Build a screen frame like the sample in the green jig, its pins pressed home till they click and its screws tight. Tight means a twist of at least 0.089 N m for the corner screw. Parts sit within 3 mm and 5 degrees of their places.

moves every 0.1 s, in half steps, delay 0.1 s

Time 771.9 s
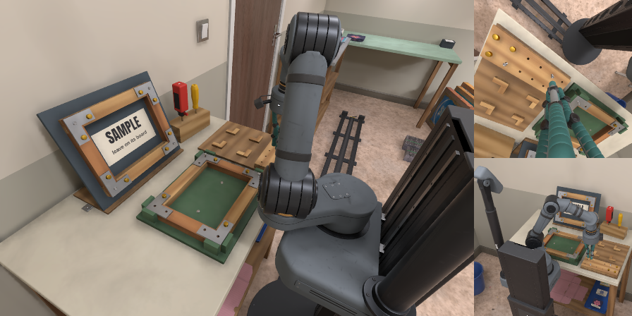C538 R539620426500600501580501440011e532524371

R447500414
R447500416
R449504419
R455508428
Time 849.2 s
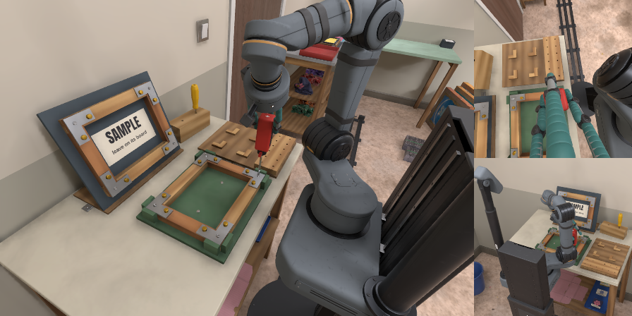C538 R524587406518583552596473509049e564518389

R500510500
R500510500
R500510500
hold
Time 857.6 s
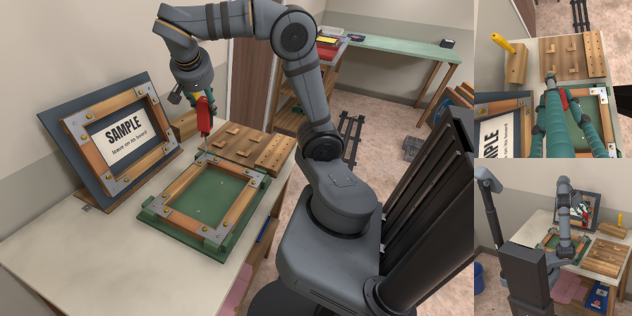C538 R479588429516584552596474512049e526525389

hold
hold
R500512500
hold
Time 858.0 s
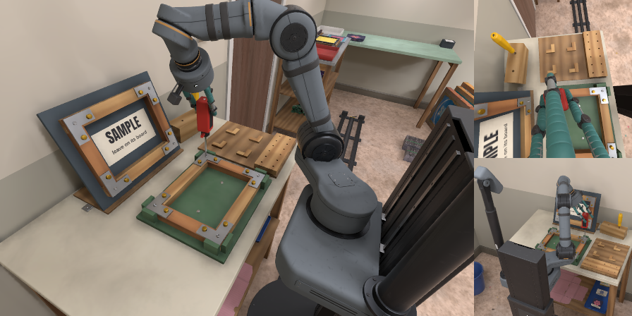C538 R479588429516584552596474512049e526525389

hold
R502512499
hold
hold
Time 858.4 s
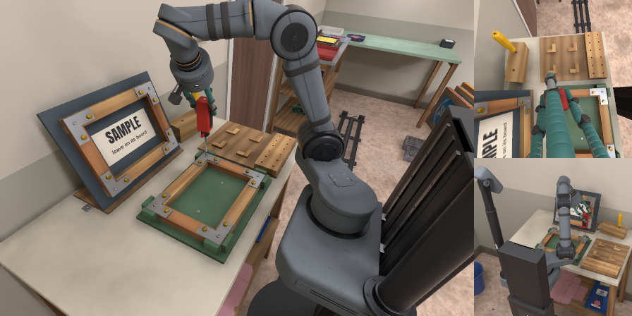C538 R479588429515584552595473515049e526525389

hold
R499508498498490501500
R496504500498476501500
R496502500498480501500
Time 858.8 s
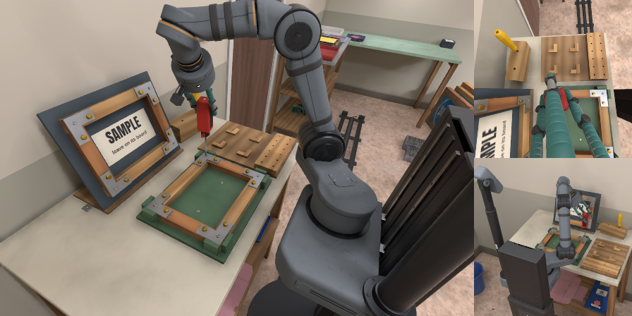C538 R479588429512584554594474520049e528525389

R498496501
R498480501499498498500
R495462504500494500500
R480446526500478500500
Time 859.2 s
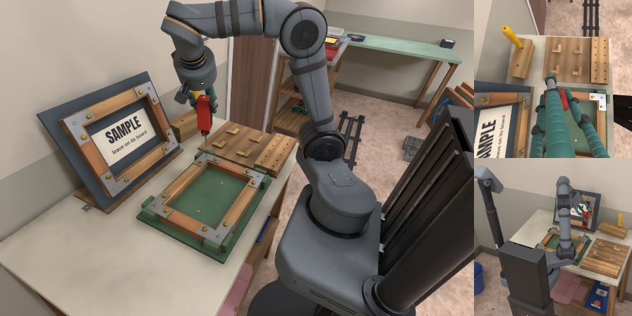C538 R478585430509584554592473527049e531523389

R465440551500460500500
R450458571500448500500
R443476580501440502500e517510534
R441488581501436502500
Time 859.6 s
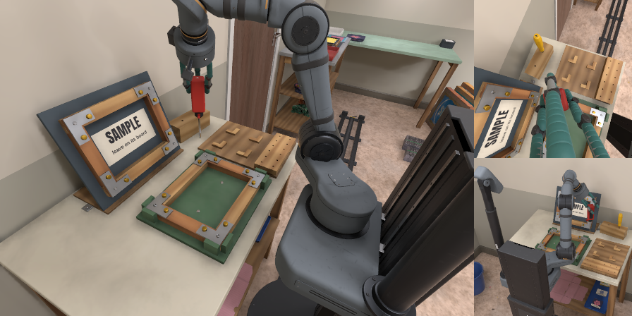C538 R470575442492584553579473555049e533522392

R443494580501436502500
R443496580501438502500
R443496580502438504500
R444498580503444503500
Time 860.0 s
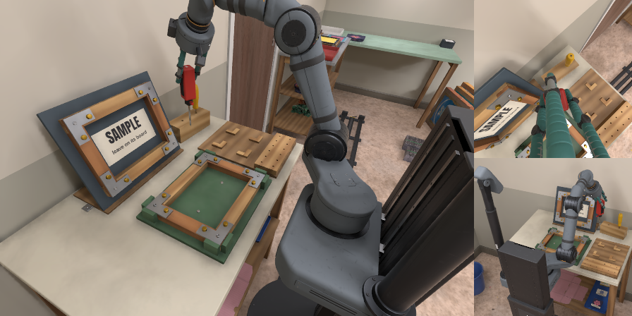C538 R457574459468585543544474586049e532526402

R451502575503452503500
R461512553501466502500
R475518532501480502500
R489516511503492501500
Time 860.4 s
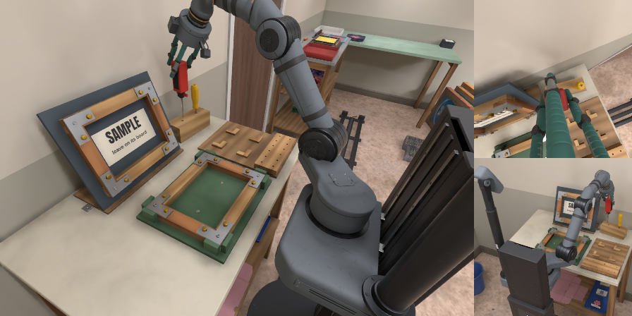C538 R447576473455584531515474595049e525534416

R498512501
R501506497
R501504497
hold
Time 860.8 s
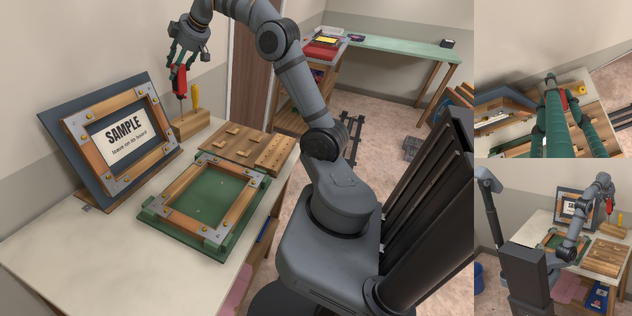C538 R446579474454583531514472595049e525535418

hold
hold
R500498500
hold
R501500502
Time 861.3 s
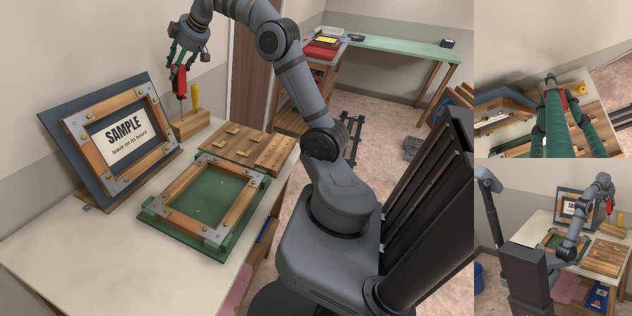C538 R446579474455584531514473595049e525535418

R503502503
R503502501
R502504499
R500508500
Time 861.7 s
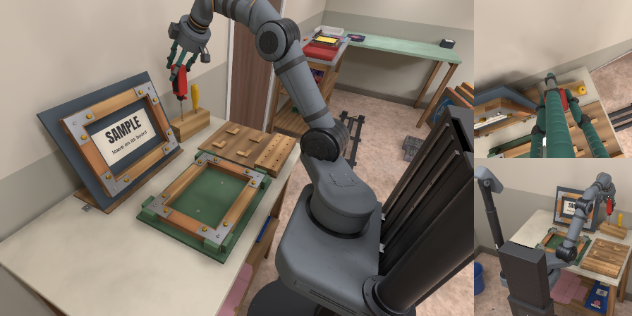C538 R446580475454584531514473595049e525535418

R500512500
R502514499
R502516499
hold
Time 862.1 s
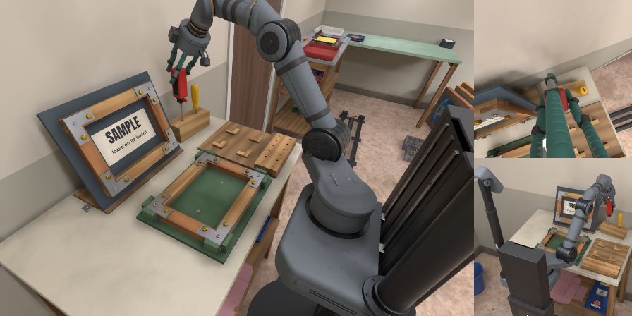C538 R446583475454584531514472595049e526535418

R502502499
hold
hold
R501510497
R499522498
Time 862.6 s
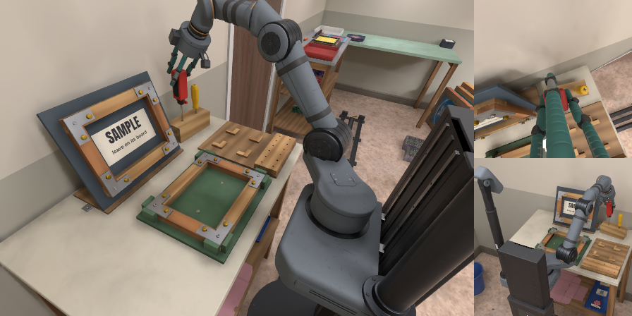C538 R447584475455584531514473595049e526536418

R500530500
R503534501
R502534499e508512503
R502530499
